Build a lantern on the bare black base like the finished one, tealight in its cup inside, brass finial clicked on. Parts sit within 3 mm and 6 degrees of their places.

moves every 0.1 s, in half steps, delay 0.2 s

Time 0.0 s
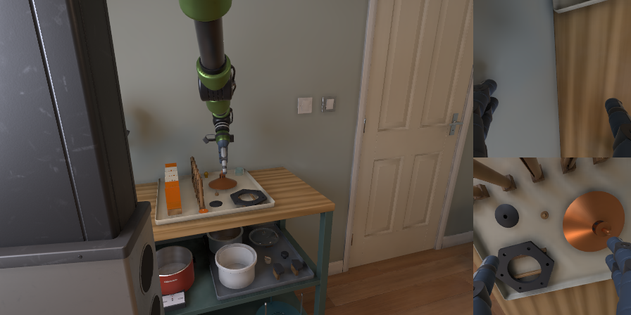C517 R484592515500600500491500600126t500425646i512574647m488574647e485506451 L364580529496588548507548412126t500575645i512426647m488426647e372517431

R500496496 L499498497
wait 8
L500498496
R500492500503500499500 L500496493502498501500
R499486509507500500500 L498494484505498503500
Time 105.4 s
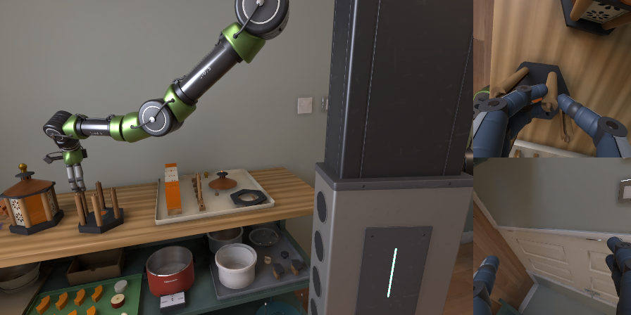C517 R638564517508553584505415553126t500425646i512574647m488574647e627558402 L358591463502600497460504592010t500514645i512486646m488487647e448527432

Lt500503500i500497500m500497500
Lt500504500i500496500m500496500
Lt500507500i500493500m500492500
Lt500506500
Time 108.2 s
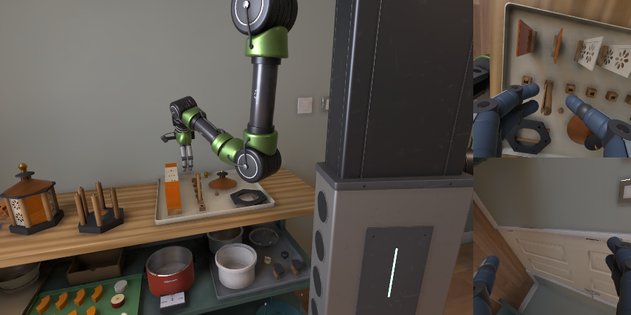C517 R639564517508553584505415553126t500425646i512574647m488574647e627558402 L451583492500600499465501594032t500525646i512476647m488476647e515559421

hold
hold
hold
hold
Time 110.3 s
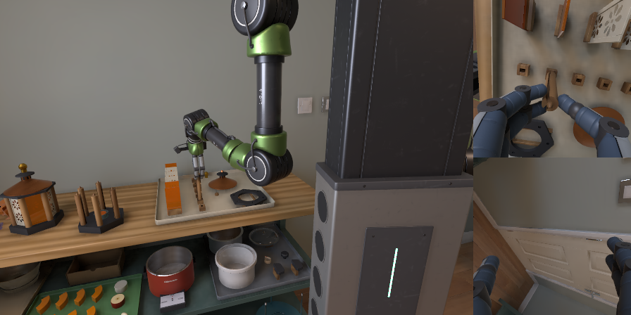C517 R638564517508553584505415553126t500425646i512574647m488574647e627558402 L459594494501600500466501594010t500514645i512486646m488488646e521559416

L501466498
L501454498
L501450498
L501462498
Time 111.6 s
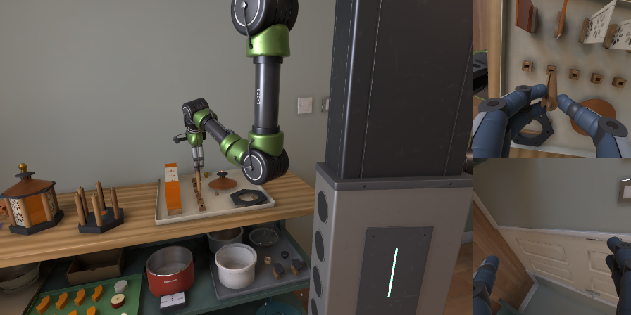C517 R638564517508553584505415553126t500425646i512574647m488574647e627558402 L459583494501600500466501594009t500513645i512486646m488488646e518559418

L389428495497524501500
L355470492497532501500
L338500486499538502500
L332522477499542502500
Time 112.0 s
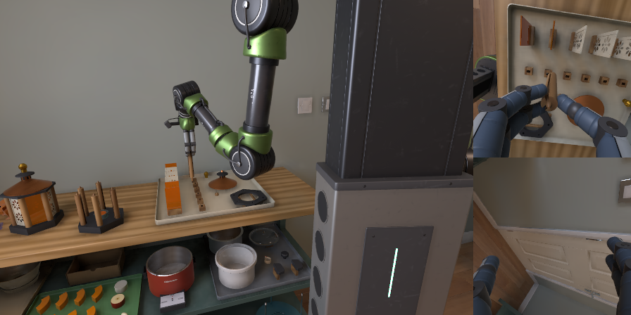C517 R639564517508553584505415553126t500425646i512574647m488574647e627558402 L450568494500600500472500596009t500513645i512486646m488488646e508558428

L331532470499546502500
L335536461499550502500
L339538451499554502500
L345542438499558502500
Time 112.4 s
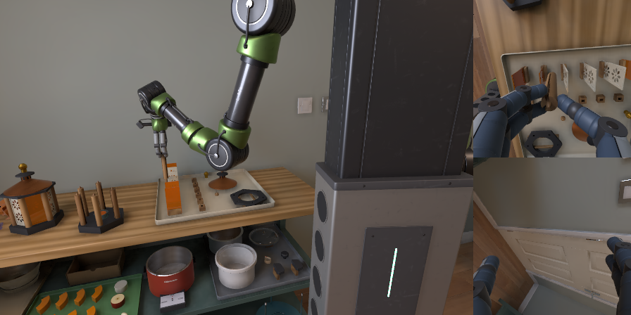C517 R638564517508553584505415553126t500425646i512574647m488574647e627558402 L424570492500600498494502600009t500513645i512486646m488488646e490554435

L354544427499562502500
L374544422499560502500
L398544425499554502500
L434546443499540502500
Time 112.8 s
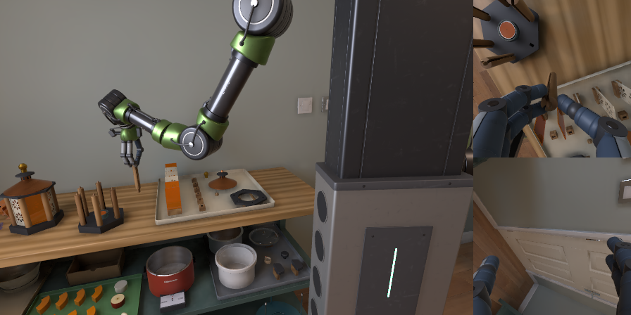C517 R638564517508553584505415553126t500425646i512574647m488574647e627558402 L398577483499600497525503597009t500513645i512486646m488488646e471545437

L463544465499526502500
L486532484
hold
L499504497
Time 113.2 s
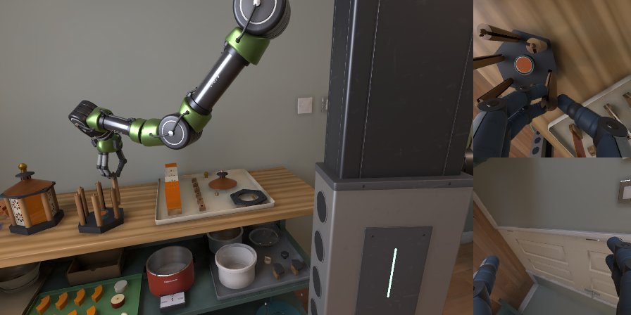C517 R638564517508553584505415553126t500425646i512574647m488574647e627558402 L384585474498600497548503588009t500513645i512486646m488488646e459537435

hold
hold
L502498497
L504500498
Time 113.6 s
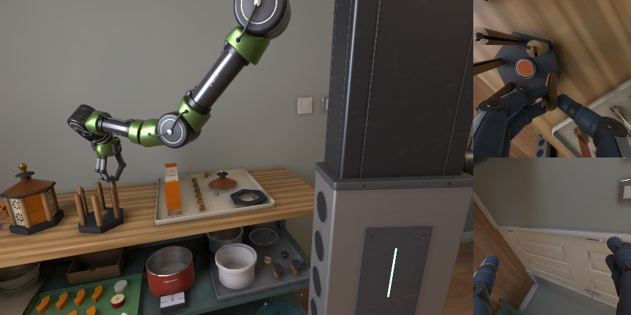C517 R638564517508553584505415553126t500425646i512574647m488574647e627558402 L383587473498600497550504586009t500513645i512486646m488488646e459536435

L506504499
L506508499
L503512499t500494498i500508497
L503512499
hold
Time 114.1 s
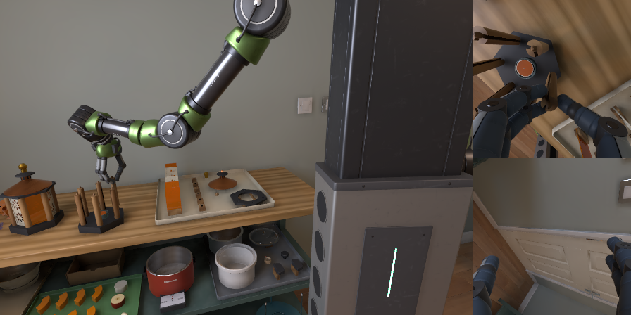C517 R638564517508553584505415553126t500425646i512574647m488574647e627558402 L384588473498600497550504586009t500513645i512486646m488488646e459536435

hold
L502498497
hold
hold
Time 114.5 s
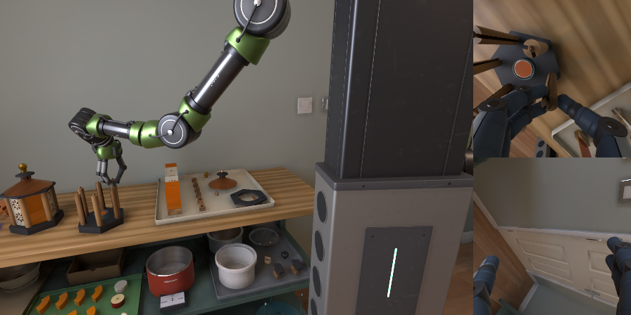C517 R638564517508553584505415553126t500425646i512574647m488574647e627558402 L384590473498600497550504586009t500513645i512486646m488488646e459536435

hold
L502504497
L502510497t500495498i500505498m500504499
L502516497t500498500i500502500m500501500
L502516497t500501500i500499500m500499500
L502512497t500502500i500498500m500498500
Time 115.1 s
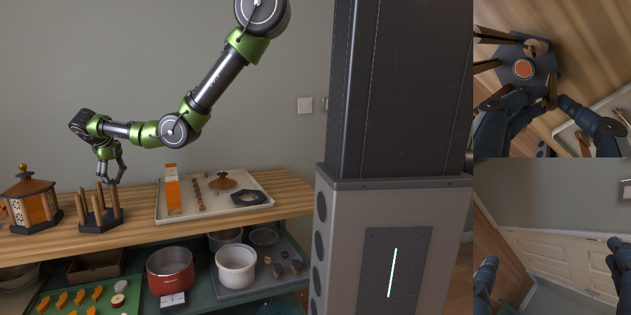C517 R638564517508553584505415553126t500425646i512574647m488574647e627558402 L384591473498600497550504586009t500513645i512486646m488488646e459537435

Lt500503500i500497500m500497500
Lt500504500i500496500m500496500
Lt500507500i500493500m500492500
L503498499t500506500i500495500m500493500
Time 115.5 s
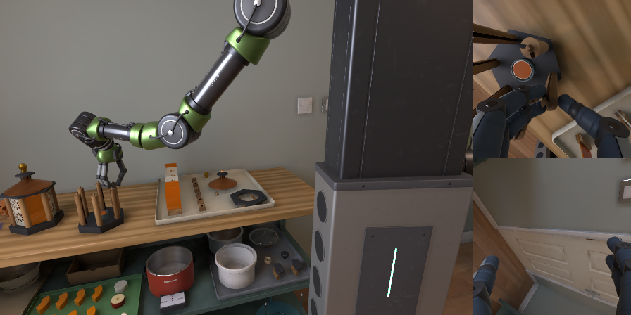C517 R638564517508553584505415553126t500425646i512574647m488574647e627558402 L384593473498600497550504586014t500516645i512484647m488486646e459537435

hold
Lt500502500
hold
Lm500499500
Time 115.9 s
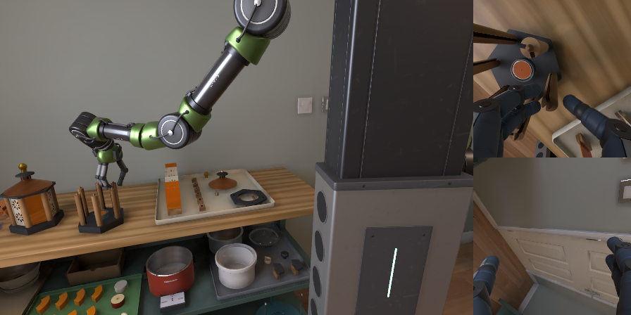C517 R638564517508553584505415553126t500425646i512574647m488574647e627558402 L384593473498600497550504586027t500523645i512478647m488479646e459537435

L503498499
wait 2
L504478498
L508460498502498501500t500497500i500503500m500503500
L537448498500486500500i500502499m500502499
L576454497500468500500i500503500m500503500
L622476495498450499500t500498500i500502500
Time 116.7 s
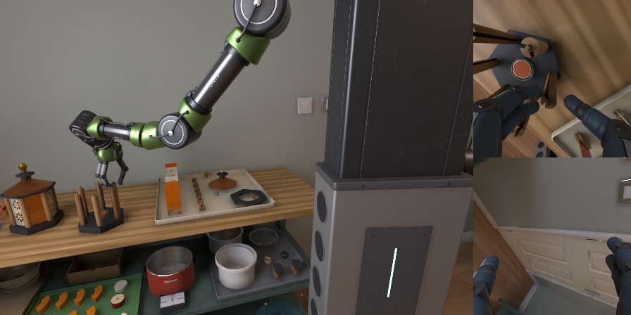C517 R638564517508553584505415553126t500425646i512574647m488574647e627558402 L384591473498600497550504587028t500523645i512478647m488478646e460537435

L655496495498436499500t500495498i500504499m500504499
L675512494497428498500t500499500i500501500m500501500
L682518494497424498500t500501500
L671518493497428498500t500502501i500499501
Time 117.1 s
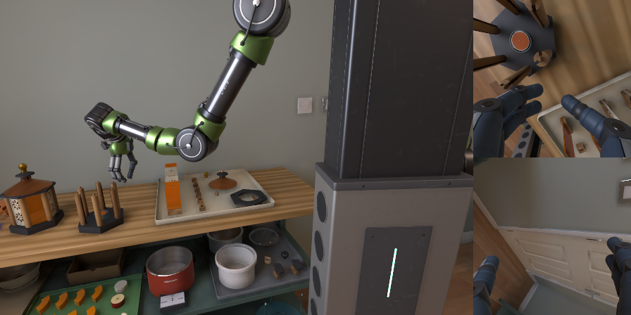C517 R638564517508553584505415553126t500425646i512574647m488574647e627558402 L399586473498600496530504595021t500519645i512481646m488481646e475548432

L652516496498436499500
L619510496497450501500
L588508497497464501500
L550504496500478500500
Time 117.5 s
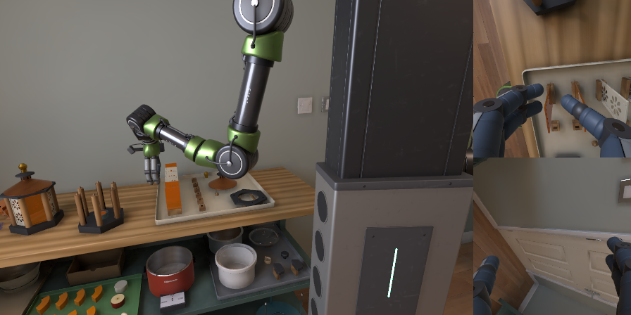C517 R638564517508553584505415553126t500425646i512574647m488574647e627558402 L426589472501600494491506599021t500520645i512481647m488481646e503558425

hold
L508500498
hold
hold
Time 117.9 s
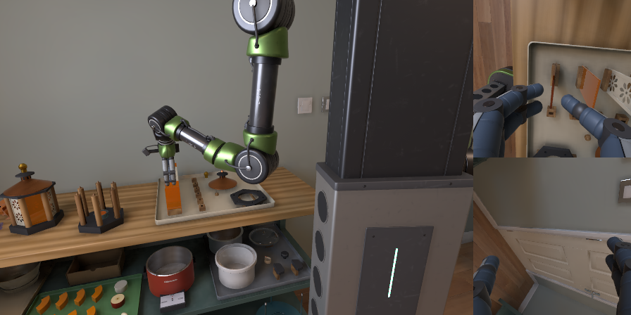C517 R639564517508553584505415553126t500425646i512574647m488574647e627558402 L437590472502600493475507596021t500520645i512481647m488481646e514559420

hold
hold
hold
L500500496
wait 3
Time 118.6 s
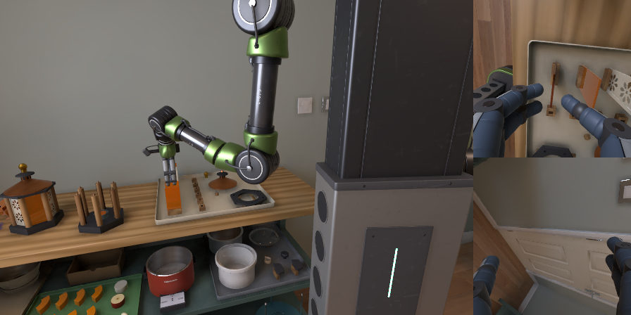C517 R638564517508553584505415553126t500425646i512574647m488574647e627558402 L437590472502600494474507596021t500520645i512481647m488481646e514559420

L501514498t500496500i500504499m500503500
L501530498t500498499i500503499m500501500
L503542499t500495498i500505498m500504499
L503544499t500500501i500500501m500500501
L503532499t500498500i500501500m500502500
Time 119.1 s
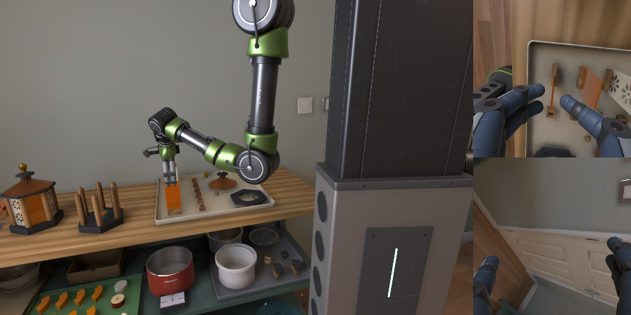C517 R638564517508553584505415553126t500425646i512574647m488574647e627558402 L437592472502600494474507596017t500518645i512483646m488483646e514559420

Lt500495499i500503499m500504499
Lt500499500i500501500m500501500
Lt500498500i500502500m500502500
Lt500498501i500503501m500503501
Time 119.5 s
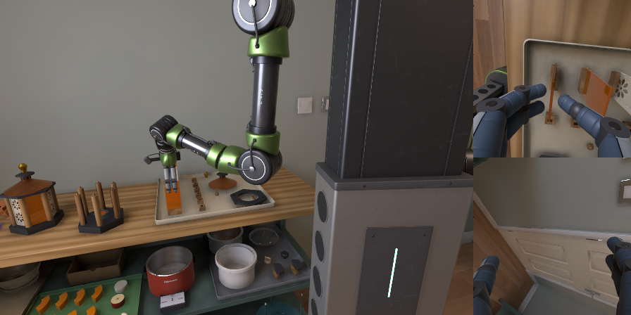C517 R638564517508553584505415553126t500425646i512574647m488574647e627558402 L438598472502600493474507596012t500515644i512485646m488485646e516559419

hold
Lt500497500i500504500m500505500
Lt500496500i500505500m500505500
Li500505500m500505500
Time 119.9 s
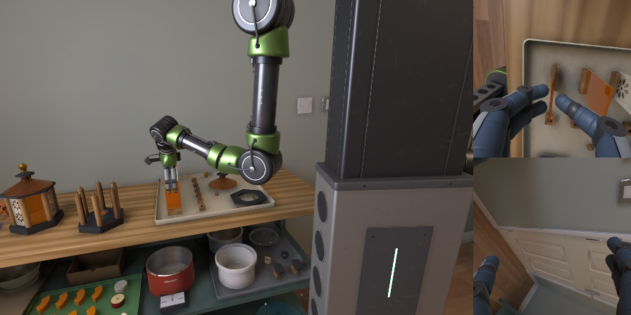C517 R638564517508553584505415553126t500425646i512574647m488574647e627558402 L438598472502600493474507596007t500512645i512488646m488488647e516559419

Lt500496501i500505500m500505500
Lt500499500i500501500m500501500
Lt500496498i500502498m500503498
Lt500493496i500505497m500506497
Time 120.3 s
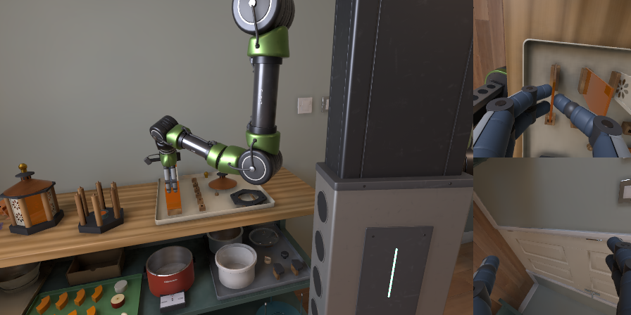C517 R638564517508553584505415553126t500425646i512574647m488574647e627558402 L438598472502600494474507596000t500509646i512492647m488492647e516559419

L499496497t500492496i500506497m500507497
L499482497i500507497m500507497
L501466498
L502452497
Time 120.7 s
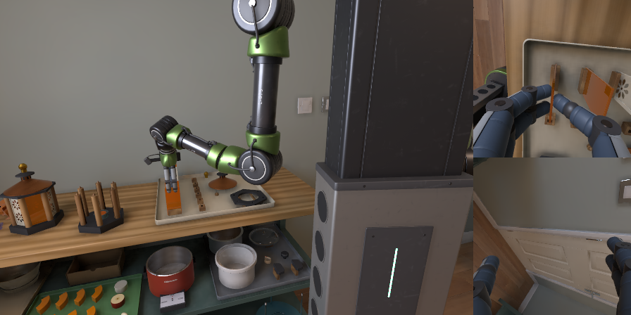C517 R638564517508553584505415553126t500425646i512574647m488574647e627558402 L438598472502600493474507596000t500508645i512492646m488492647e516559419

L502450497
L501462498
L501478498
L501490498498500499500
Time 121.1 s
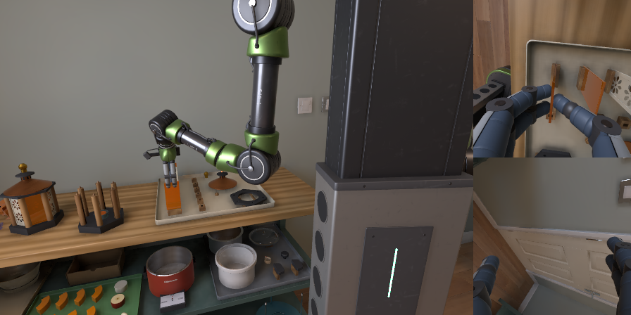C517 R638564517508553584505415553126t500425646i512574647m488574647e627558402 L438592472502600494474507596000t500508645i512492646m488493647e515559420

hold
hold
hold
L499476497
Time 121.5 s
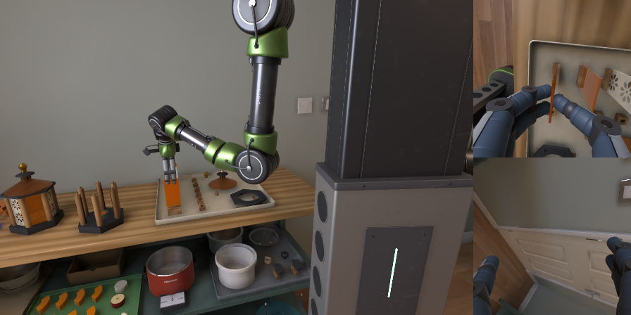C517 R638564517508553584505415553126t500425646i512574647m488574647e627558402 L438590472502600493474507596000t500508645i512492646m488493647e514559420

L496450495
L482412491502504501500
L465386484501508503500
L434376474501512506500
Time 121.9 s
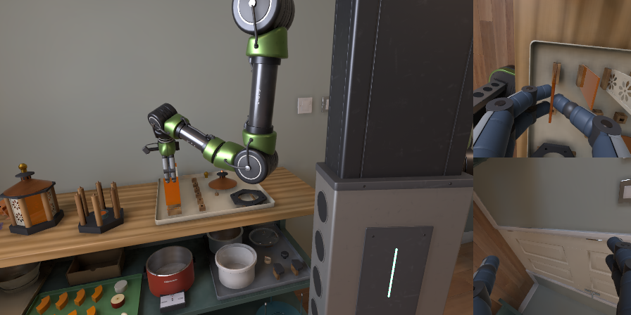C517 R638564517508553584505415553126t500425646i512574647m488574647e627558402 L437587471502600493474508596000t500508645i512492646m488493647e513559421

L406380461502518508500
L378398450501522510500
L359420442500526512500
L348444438499528513500
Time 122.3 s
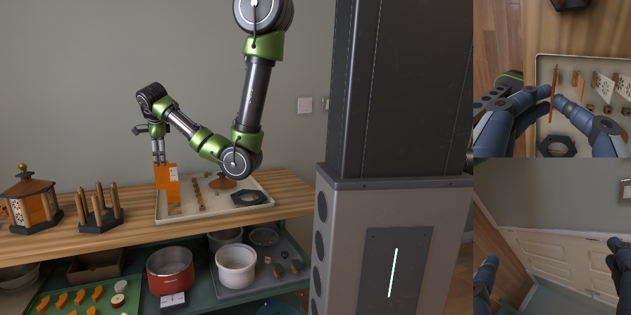C517 R639564517508553584505415553126t500425646i512574647m488574647e627558402 L429569469499600494479506598000t500508645i512492646m488493647e500557426

L341464433499530513500
L338480434495530511500
L338490434495530508500
L346500439492526502500
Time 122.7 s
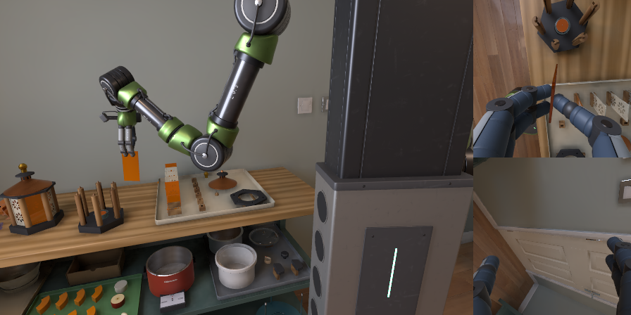C517 R638564517508553584505415553126t500425646i512574647m488574647e627558402 L405559460492600494494505600000t500508645i512492646m488493647e480551428

L364510446492524495500
L402520461493516486500
L440524475493510481500
L473520487495504485500
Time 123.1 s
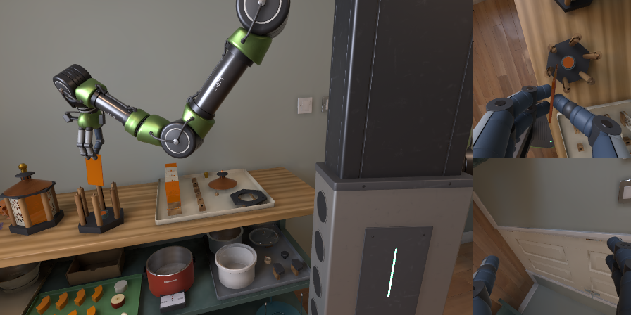C517 R638564517508553584505415553126t500425646i512574647m488574647e627558402 L380559450490599492509509599000t500508645i512492646m488493647e461539426

hold
hold
hold
hold
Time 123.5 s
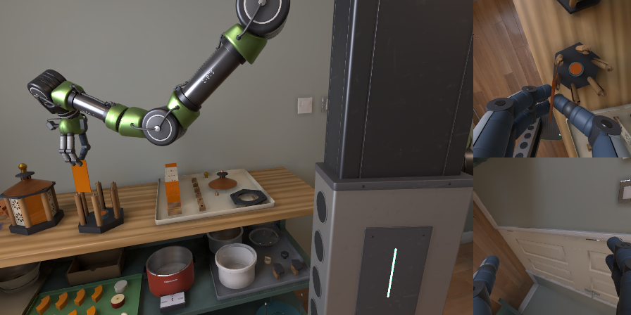C517 R638564517508553584505415553126t500425646i512574647m488574647e627558402 L372562447498599489514511598000t500508645i512492646m488493647e452531426

hold
L504504500
L506508502
L508512503
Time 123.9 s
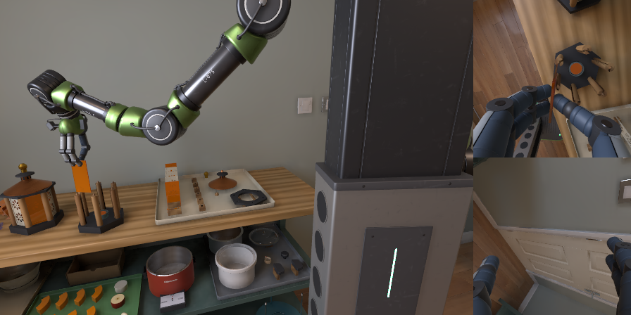C517 R638564517508553584505415553126t500425646i512574647m488574647e627558402 L372562447498599489514511598000t500508645i512492646m488493647e452531426

L506514502
L503514499
L501514498
hold
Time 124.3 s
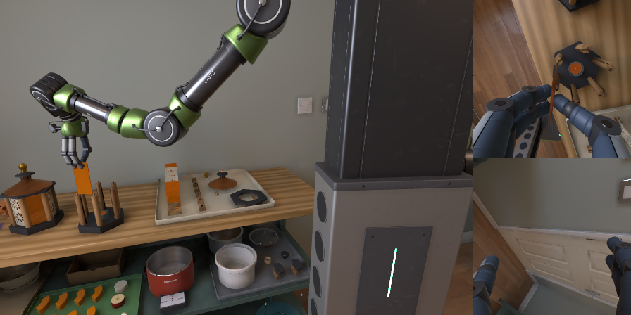C517 R638564517508553584505415553126t500425646i512574647m488574647e627558402 L372564448498599489514511598000t500508645i512492646m488493647e453532426

hold
hold
hold
hold
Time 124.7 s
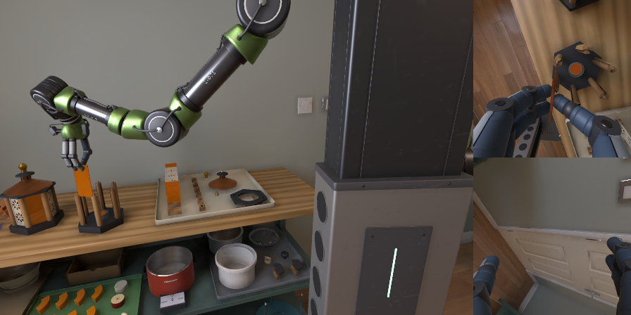C517 R638564517508553584505415553126t500425646i512574647m488574647e627558402 L372566448498599489514511598000t500508645i512492646m488493647e453533426

hold
hold
L504496498
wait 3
L502512497501500498500
L500528496504500498500
L502550494
L502564494
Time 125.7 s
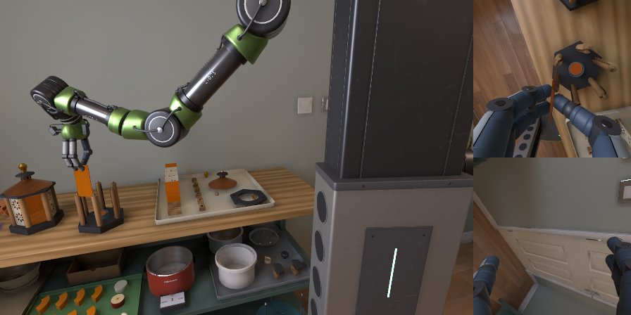C517 R638564517508553584505415553126t500425646i512574647m488574647e627558402 L372567448498599489514511598000t500508645i512492646m488493647e453533426

L500576496
L502582497
L502582497
L504580498t500494498i500505499m500505498
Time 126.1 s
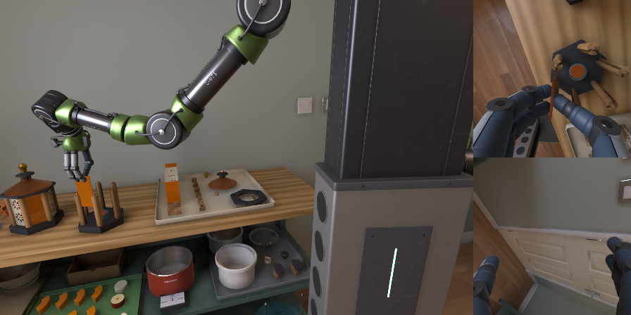C517 R638564517508553584505415553126t500425646i512574647m488574647e627558402 L372577447499600491514509599000t500508645i512492646m488493647e454534425

L504568498t500498499i500502499m500502499
L504552498t500501500i500499500m500499500
L501530498t500502500i500498500m500498500
L501514498t500503500i500497500m500497500
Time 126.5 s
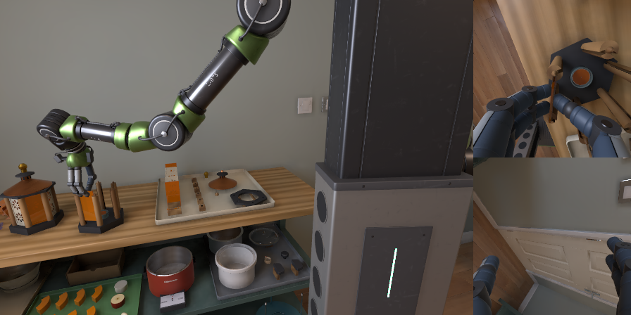C517 R638564517508553584505415553126t500425646i512574647m488574647e627558402 L372590447499600491514509599000t500509645i512492647m488492647e456535425

Lt500504500i500496500m500496500
Lt500506500i500494500m500493500
Lt500505500
Lt500504500i500496500
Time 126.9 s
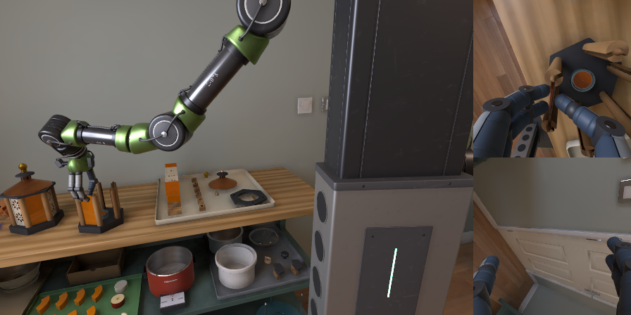C517 R638564517508553584505415553126t500425646i512574647m488574647e627558402 L372593447499600491514509599007t500513645i512488647m488488647e456535425

hold
L504488498
L504472498
L513452506500498500500t500503500i500497500m500497500
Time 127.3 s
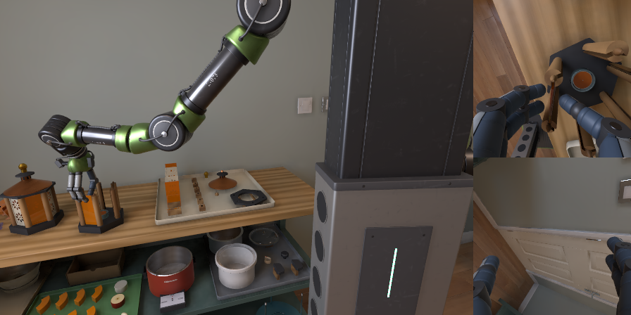C517 R638564517508553584505415553126t500425646i512574647m488574647e627558402 L372593447499600491514509599016t500517645i512484647m488484647e456535425

L530432517502494501500
L562432537503488499500i500498500m500498500
L597450560503482499500
L624478577501478498500
